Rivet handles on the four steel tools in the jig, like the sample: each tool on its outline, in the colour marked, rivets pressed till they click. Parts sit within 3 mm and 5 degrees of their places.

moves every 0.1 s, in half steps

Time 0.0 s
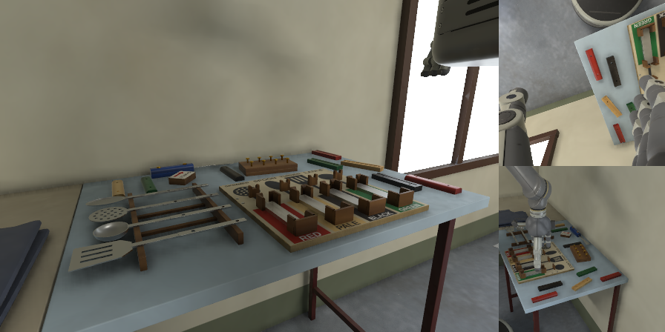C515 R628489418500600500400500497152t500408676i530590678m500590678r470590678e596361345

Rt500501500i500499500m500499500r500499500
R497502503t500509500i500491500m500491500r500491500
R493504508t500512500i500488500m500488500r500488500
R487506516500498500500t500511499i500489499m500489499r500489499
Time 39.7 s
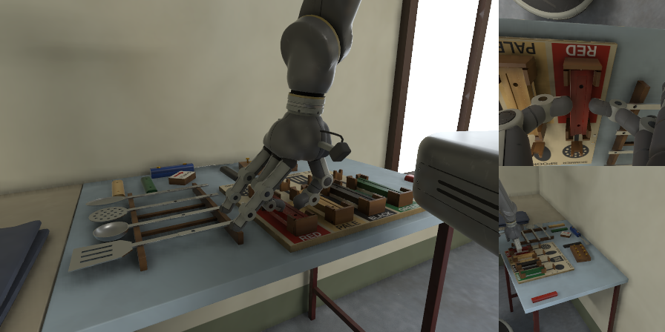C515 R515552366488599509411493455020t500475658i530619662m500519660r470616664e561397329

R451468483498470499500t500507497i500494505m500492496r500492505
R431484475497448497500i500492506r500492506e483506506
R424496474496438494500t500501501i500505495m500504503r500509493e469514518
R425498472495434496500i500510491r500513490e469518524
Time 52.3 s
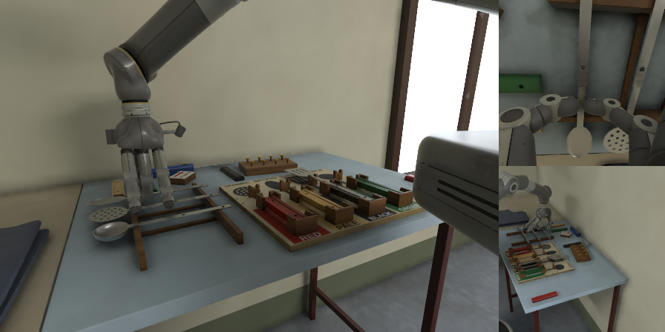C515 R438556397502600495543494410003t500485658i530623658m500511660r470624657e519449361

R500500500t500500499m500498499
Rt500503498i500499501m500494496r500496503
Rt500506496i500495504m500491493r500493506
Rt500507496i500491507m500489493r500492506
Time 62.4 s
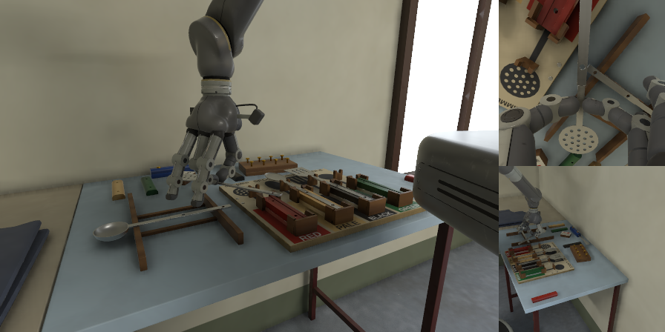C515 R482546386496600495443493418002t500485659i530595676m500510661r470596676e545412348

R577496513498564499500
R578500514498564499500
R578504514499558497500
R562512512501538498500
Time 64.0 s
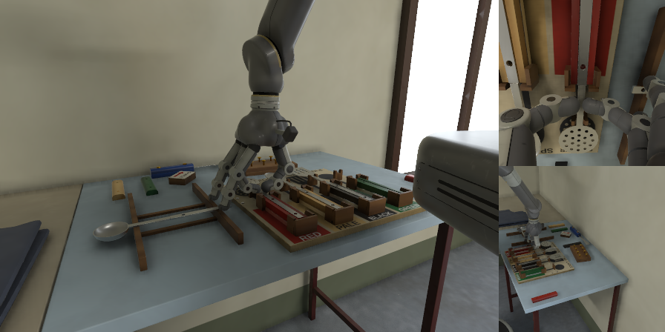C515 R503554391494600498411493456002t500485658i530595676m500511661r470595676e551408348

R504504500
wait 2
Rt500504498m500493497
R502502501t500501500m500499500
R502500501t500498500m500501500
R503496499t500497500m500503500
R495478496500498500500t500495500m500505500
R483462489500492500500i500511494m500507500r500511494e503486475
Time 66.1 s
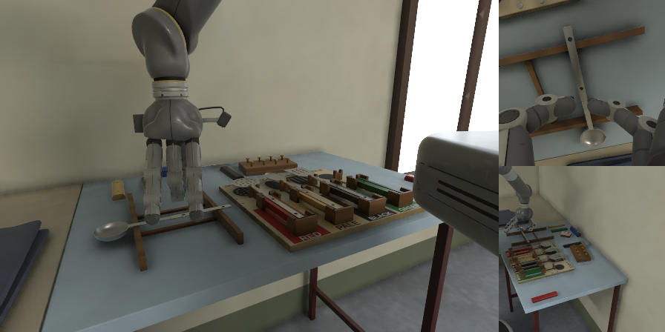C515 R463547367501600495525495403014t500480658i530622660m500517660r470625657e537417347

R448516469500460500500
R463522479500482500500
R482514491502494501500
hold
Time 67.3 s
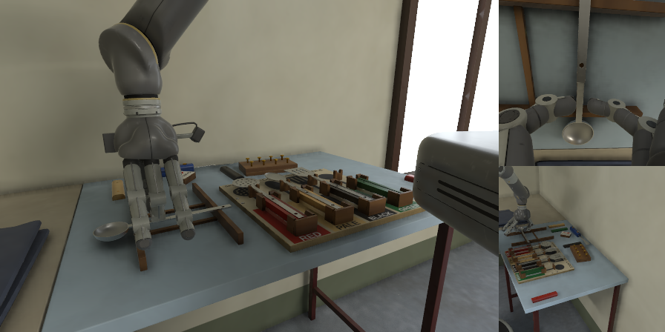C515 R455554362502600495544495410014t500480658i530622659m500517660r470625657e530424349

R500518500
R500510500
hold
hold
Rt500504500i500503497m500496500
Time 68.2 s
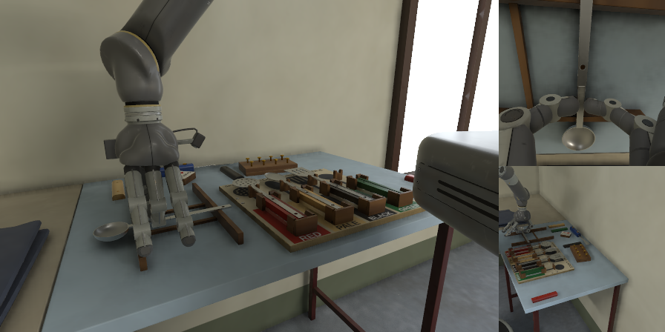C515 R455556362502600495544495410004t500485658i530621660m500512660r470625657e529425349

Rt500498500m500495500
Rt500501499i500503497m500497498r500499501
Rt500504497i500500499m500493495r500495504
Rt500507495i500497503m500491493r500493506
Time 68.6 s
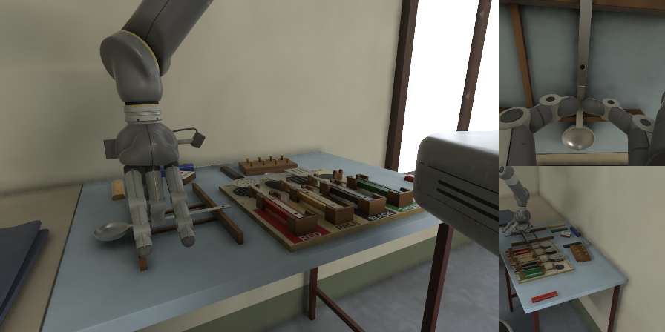C515 R455556362502600495544495410002t500485658i530619662m500510660r470622659e529425349

Rt500507495i500494505m500490493r500493506
Rt500508495i500494505m500489493r500492506
R501496498i500493505r500492506
R504478501t500508496i500494504r500492506
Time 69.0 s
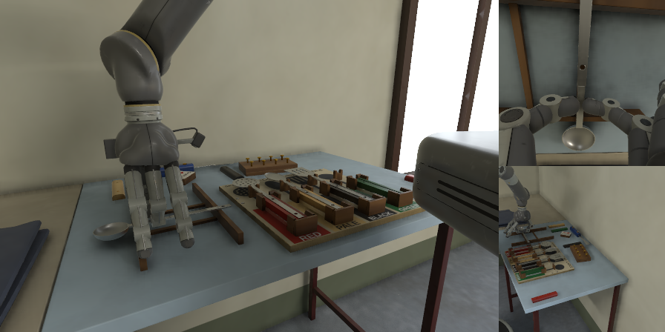C515 R455556362502600495544495410002t500485658i530611668m500511660r470613666e529425349

R510460506500504500500i500496503r500492505
R543454521498512499500i500495503r500492505e536462491
R575458538498522499500r500493504e553454497
R594474550496534499500t500508495i500498501r500492504e561458509
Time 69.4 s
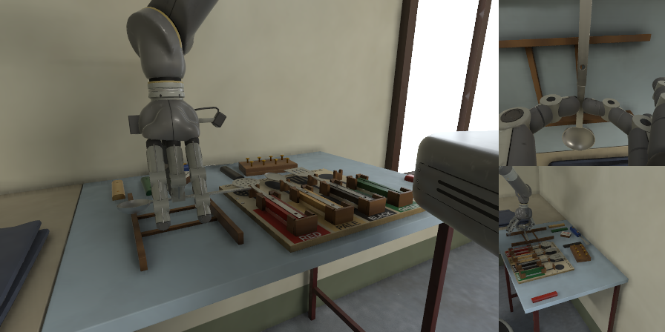C515 R466546369501600494532494405002t500485659i530605672m500511660r470604672e537417348

R601490553494544498500i500497501e559468513
R603498556493550497500i500497502r500494503e558474512
R604498557492550499500i500496502r500495502e556476511
R605498555494550500500i500496502
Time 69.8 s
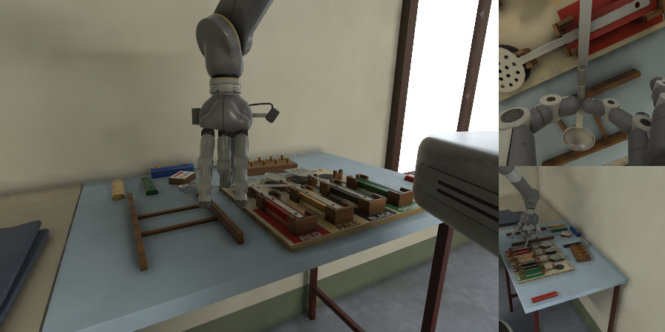C515 R490546381499599489495489401002t500485659i530602674m500511660r470596675e550410350

R605498555494550500500
R603498554494550500500
R604498557494550500500i500497501m500489494r500499500
R605498555493550501500
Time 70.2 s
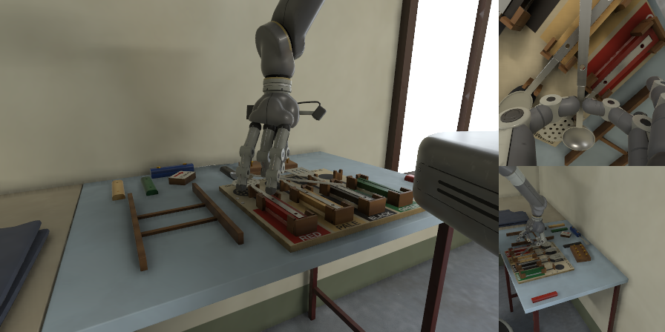C515 R513545393493599486457484411002t500485659i530598675m500511660r470594676e563406353

R605500555495548502500
R605500555495548502500i500497501
R603498554495550502500e543494506
R603498554497550503500e540496507
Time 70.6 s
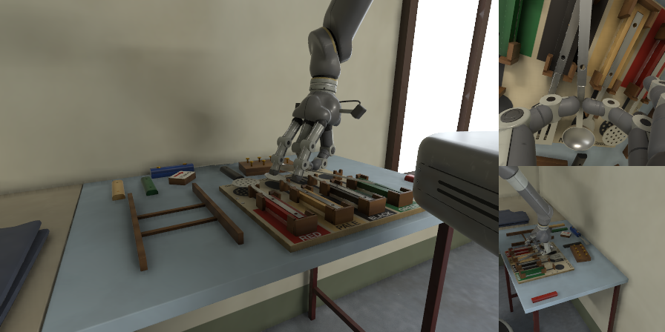C515 R536545405485598486427479435002t500485659i530595676m500511660r470594676e574405355

R604500552496548505500e543498511
R600502551499538504500
R591506547499526502500
R564514534500514500500
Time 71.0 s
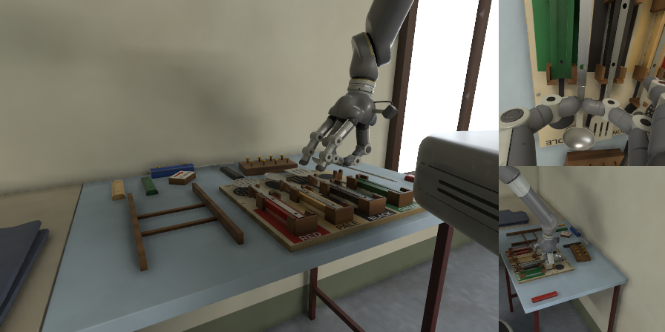C515 R557546416478597489413476456002t500485659i530594676m500511660r470594676e583405358

R539520520500506500500
R518514509
hold
hold
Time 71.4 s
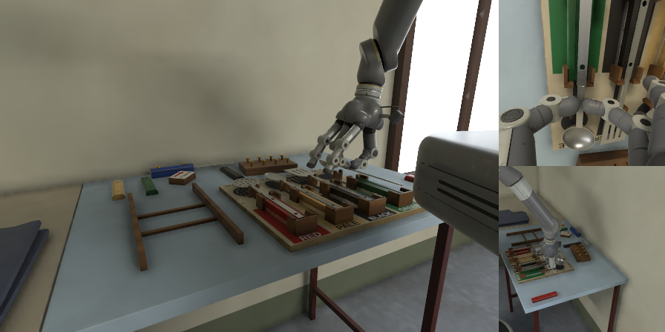C515 R560549418478597489413476457002t500485659i530594676m500511660r470594676e585407361

R498500499
hold
R499508502502502501500
R501516503
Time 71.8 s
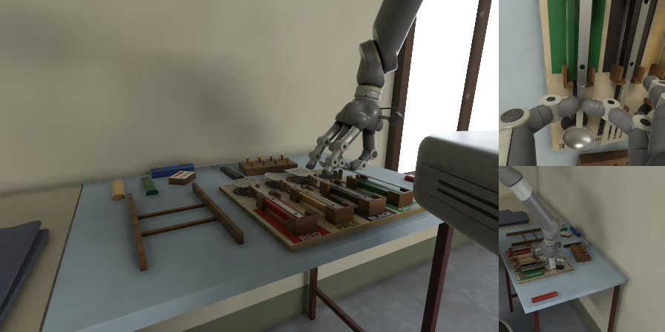C515 R560550418478597490413476458002t500485659i530594676m500511660r470594676e585407362

R502520501502500501500
R500520500
R502512501
R504506501
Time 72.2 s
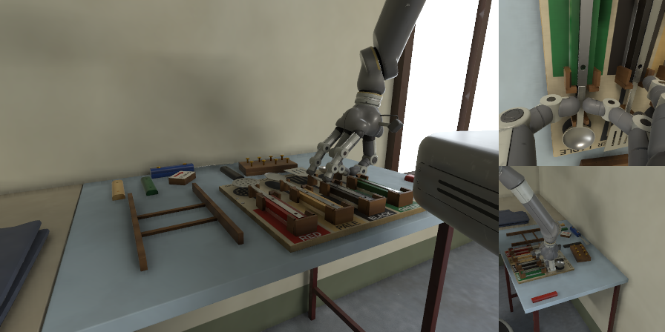C515 R560554418478597491413476457002t500486658i530594676m500511661r470594676e586409364

hold
R502504501
hold
R502502501
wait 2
Rt500503498m500493496
Rt500499500m500499500
R502500501t500498500m500501500
R500494500t500497500m500503500
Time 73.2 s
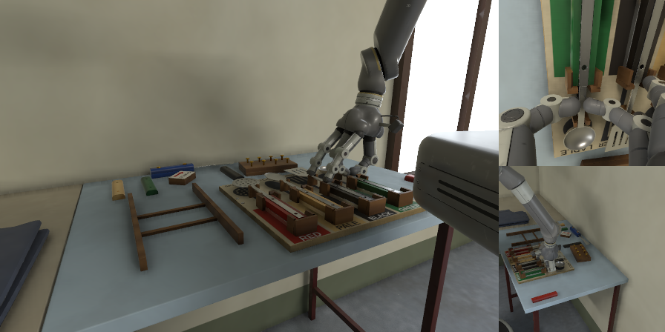C515 R561554418478597491413476457003t500486657i530594676m500512661r470594676e586409364

R494478500t500495500m500504500
R478464500i500509496m500506499r500509496
R444468501i500517491m500504499r500519490
R413484502t500497500i500517490m500503499r500518490
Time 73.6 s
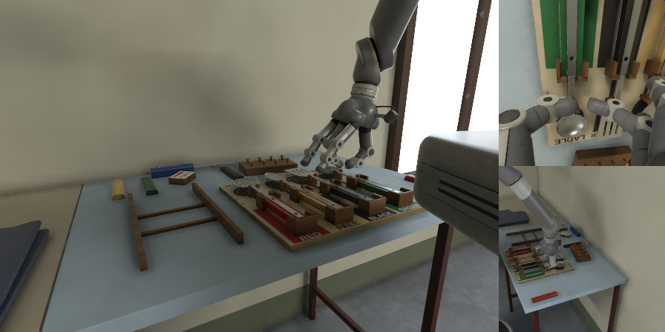C515 R555548419478597491413476458013t500481657i530602673m500518661r470603672e584407361

R398494502501500498500t500491501i500516489m500508500r500516490e449506499
R398498502501500498500i500514489m500507500r500513491e444510501
R397500500501500498500i500511492r500510492
R398502502501500498500t500497500i500507495r500506495
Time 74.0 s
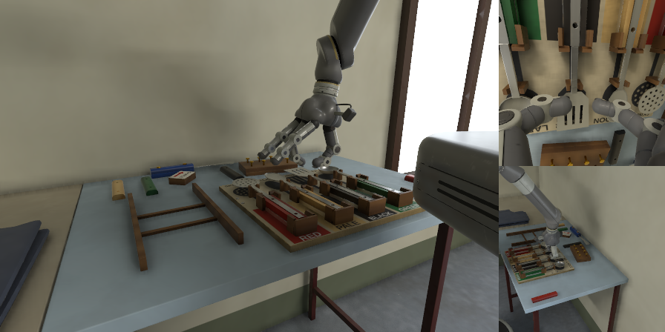C515 R532547419479597491412478458027t500474658i530621660m500524660r470621660e572409361

R398500502501498498500i500503497r500503497
R399500501501498498500i500501499r500502498
R398500502503500499500i500501499
R398502502503500499500i500504496
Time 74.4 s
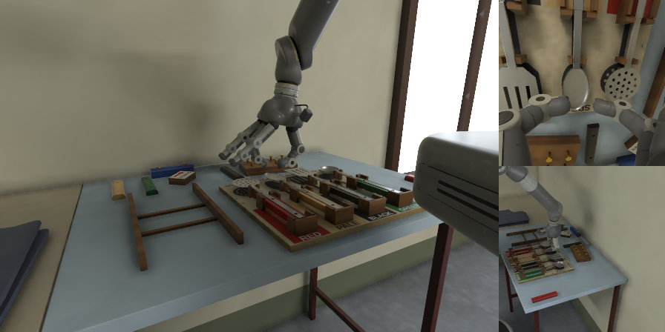C515 R509547420481598492412480457029t500473658i530622660m500525660r470624657e560414363

R400502503503500499500
R400500503501500498500i500503497e438530499
R399500501501500498500i500504496
R397500500503498499500i500504496
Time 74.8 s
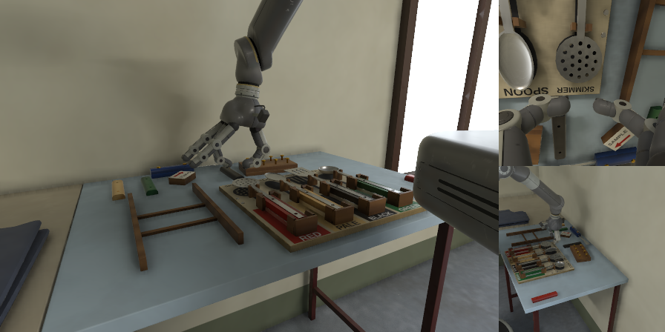C515 R486548420484598492412482457029t500472658i530622659m500525660r470624657e547421363

R398500502503498499500i500503497
R398500502501500498500
R399502501501500498500
R399502501503500499500i500503497
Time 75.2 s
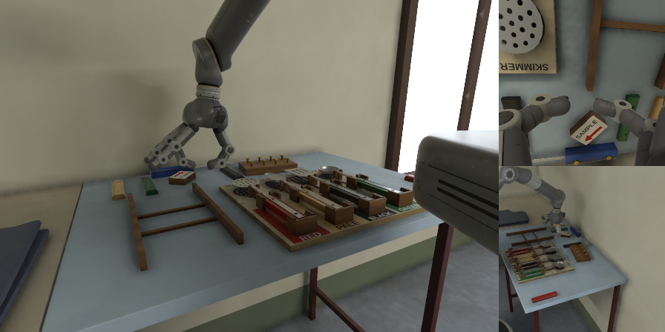C515 R463548420486599492412484456029t500472658i530621660m500525660r470624657e534432364

R400500503503500499500
R400502503
R411508503502500501500
R421510503502500501500i500503497
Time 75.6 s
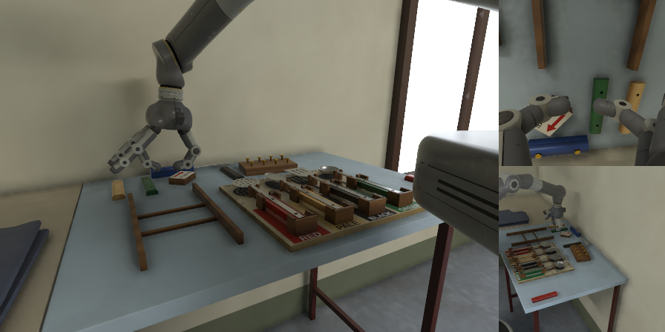C515 R442549421488599493411486456029t500472658i530621661m500525660r470624657e521449364

R436516503
R454528501
R476526501i500503497
R491512501
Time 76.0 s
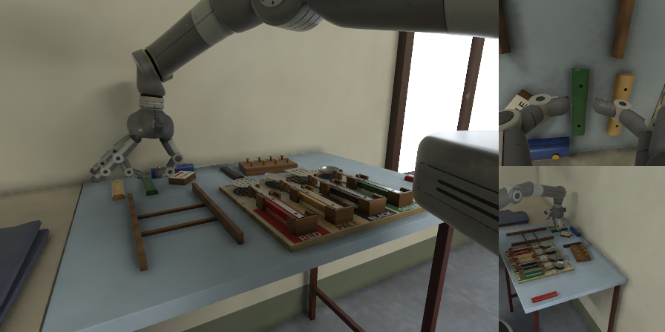C515 R431554421488599494411486456029t500473658i530619662m500525660r470624657e515465365

Ri500503497
Ri500503497
Ri500503497
R500500500i500503497
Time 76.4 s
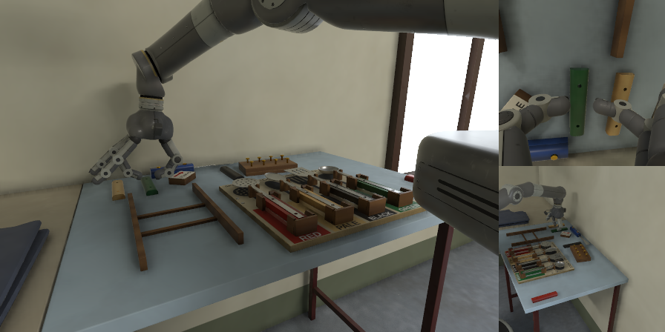C515 R431554421487599494411486456029t500473658i530616664m500525660r470624657e515465365

R500502500
R500514500i500505496
R499528502i500506495
R499530502
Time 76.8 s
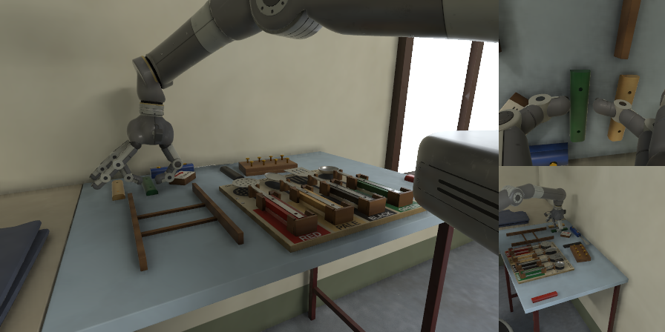C515 R431558421487599494411486456029t500473658i530618663m500525660r470624657e515468365

R500524500i500505496
R500512500i500505496
Ri500505496
Ri500503497
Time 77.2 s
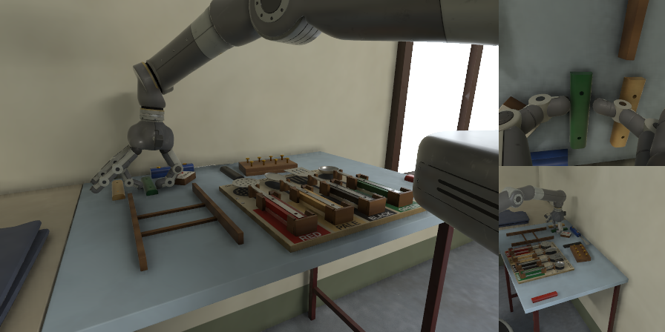C515 R431561421487599494411486456029t500473658i530623659m500525660r470624657e515470365

Rt500503500m500496500
Rt500505500m500495500
Rm500495500
Rt500504500m500495500
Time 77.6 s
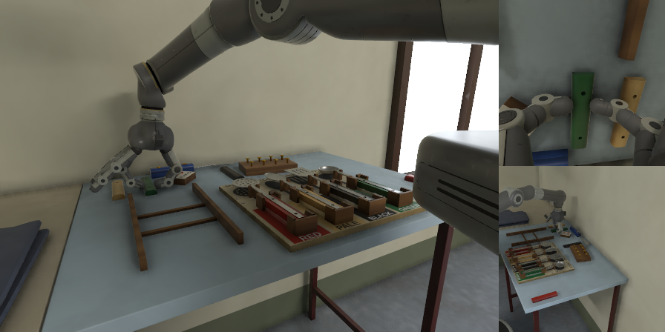C515 R431561421487599494411486456021t500476658i530624657m500521661r470624657e515470365

Rt500503500m500495500
Rt500500499i500499501m500496498r500499501
Rt500503497i500493506m500492495r500494505
Rt500505496m500489493r500493506
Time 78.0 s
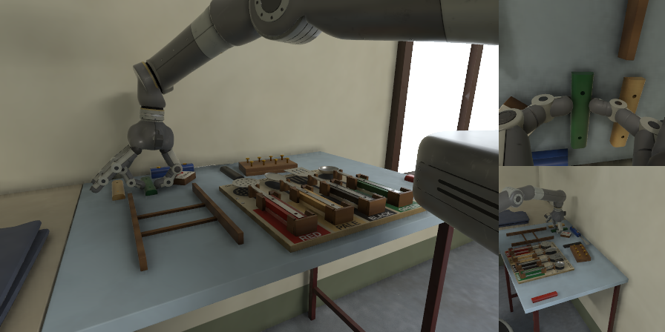C515 R431560421487599494411486456021t500476658i530621660m500520660r470621660e515470365

R502498501i500492506r500492506
R504480500t500507497i500492506m500488495r500492506
R507458499i500492506r500492506
R526448495i500492505m500489495r500492505
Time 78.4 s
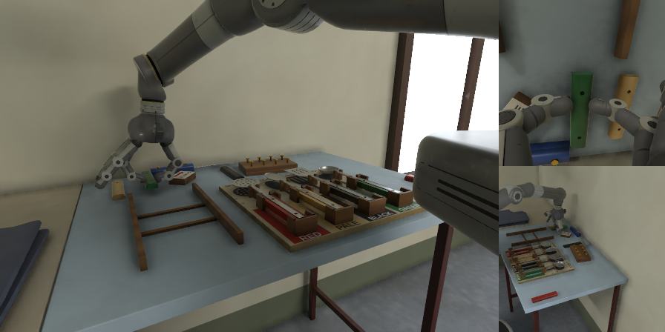C515 R432555421487599494411485456020t500475658i530612667m500519661r470612667e516465365

R549456490i500492505r500492505e522406487
R563462487i500492505r500492505
R578474484i500492505r500492505
R591486482i500492504r500492505
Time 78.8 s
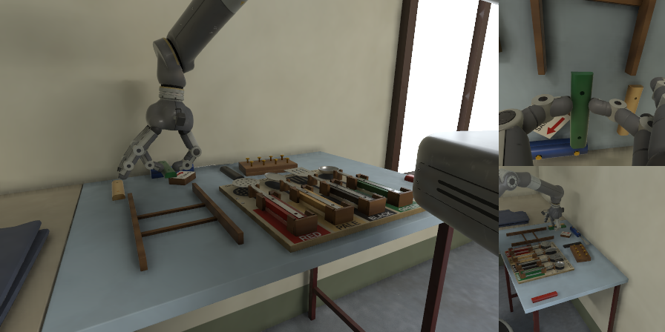C515 R447548418486599494411485456020t500476658i530602673m500519661r470602673e523443362

R601494480498500499500r500493504
R603496479
R606498478498500499500i500496501
R606498478
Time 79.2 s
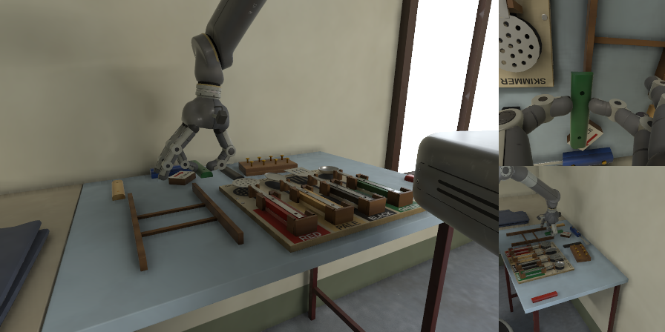C515 R471547413486599494412484456020t500476658i530595676m500519661r470597676e537426360

R606498478498500499500
R603496479e553452485
R605496479498500499500e552456484
R605498479e553460485
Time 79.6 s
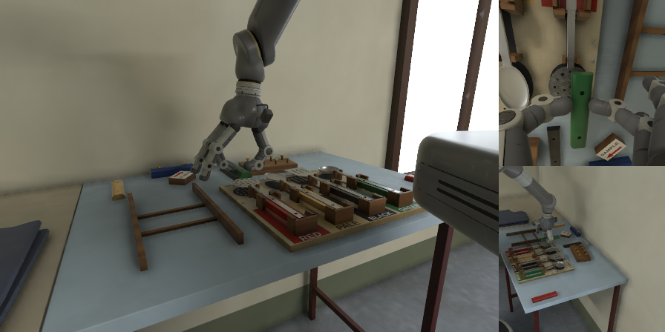C515 R494546408485599494412484456020t500476658i530594676m500519661r470597676e550414356

R605498479497500501500e553464485
R603496479e553468485
R603496479
R603498479
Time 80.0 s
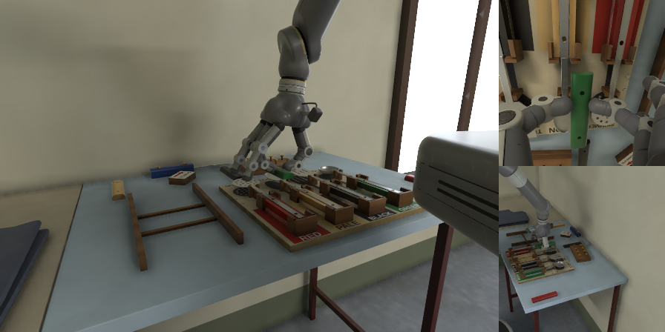C515 R517546404484598493412483456020t500476658i530594676m500519661r470597676e562406352

R603498479498500499500
R603496479
R603496479
R605498479497500501500
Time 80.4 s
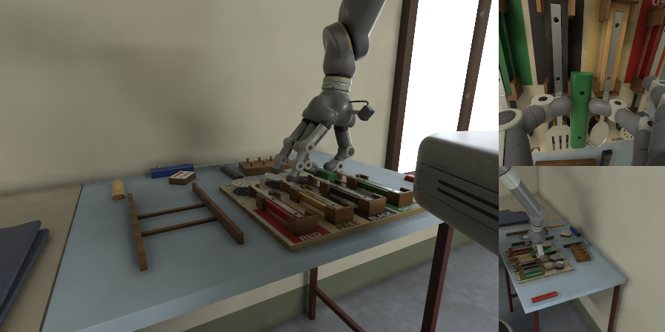C515 R540545399483598492412482456020t500476658i530594676m500519661r470597676e574401348

R604498481
R604498481
R601500478
R599504479e527492485
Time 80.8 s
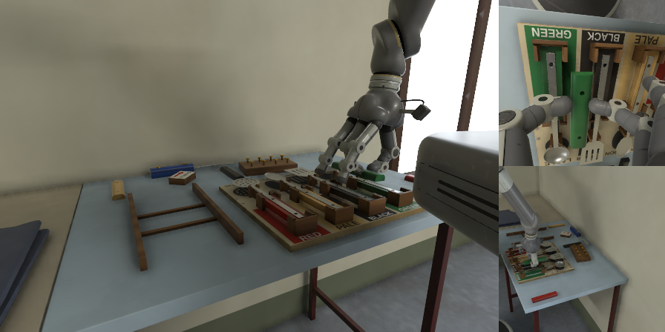C515 R563545394483598492412481456020t500476658i530594676m500519661r470597676e584397343

R575512485e518498498
R547520491e511504511
R523516496e504504512
R507506499500502500500e500502504
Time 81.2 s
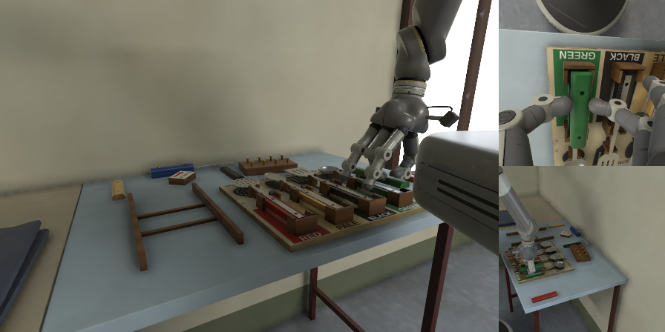C515 R573548392483598492412481457020t500476658i530594676m500519661r470597676e587398344

hold
hold
R499506502
R499514504
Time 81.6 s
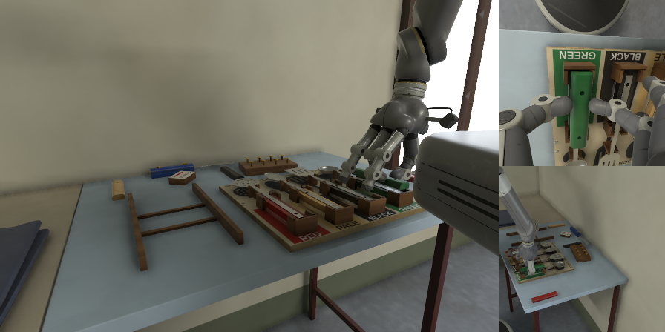C515 R573549393483598492412481457020t500476658i530594676m500519661r470597676e587398345

R501516503
R502514501
R502508501
R502504501
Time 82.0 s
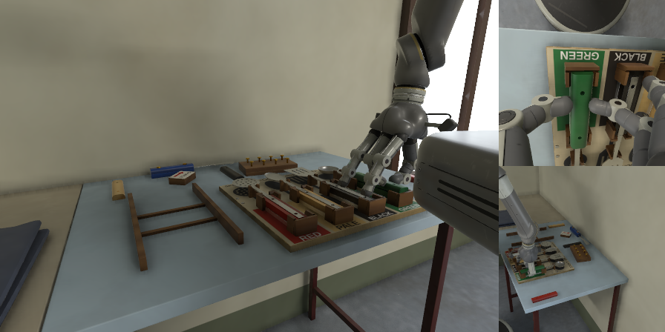C515 R573552393483598492412481457021t500476658i530594676m500520661r470597676e587399348

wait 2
R500502500t500505498m500491496
R500500500t500502500m500497499
Rt500499500m500501500
R499494502t500497500m500502500
